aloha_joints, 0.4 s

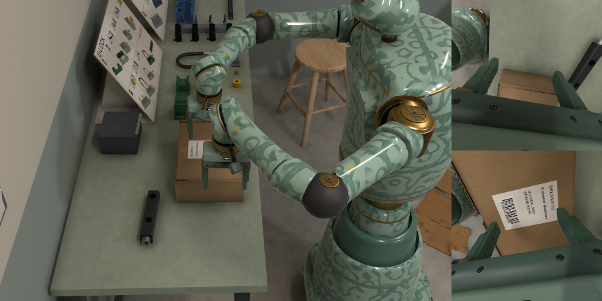R joints 98 5 -86 71 -131 114 -62, 539 10 985, 3 0 -100, 100 0 3, 90. L joints 104 49 -88 104 131 -115 2, 497 239 1018, 4 0 -100, 100 -1 4, 85. Torso joints 298. Base. Camera 503 1275 2058, -1 -74 -67, -100 2 -1
[1.818, 0.857, -1.536, 1.815, 2.286, -2.002, 0.043, 0.77, 1.715, 0.090, -1.500, 1.243, -2.281, 1.983, -1.074, 0.82, 0.298, 0.000, 0.000, 0.000]

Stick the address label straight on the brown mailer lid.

[1.819, 0.857, -1.536, 1.815, 2.286, -2.003, 0.044, 0.77, 1.707, 0.098, -1.491, 1.258, -2.294, 1.992, -1.067, 0.82, 0.298, 0.000, 0.000, 0.000]
